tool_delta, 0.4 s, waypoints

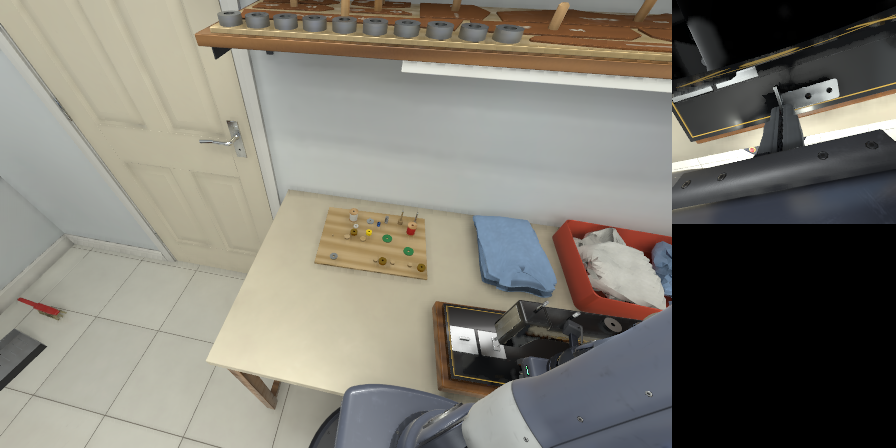R 413 670 150, 3 99 15, 99 0 -16, 3. Base. Camera 766, 0 74 67, 100 0 0

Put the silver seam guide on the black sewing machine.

R499501512500500500497
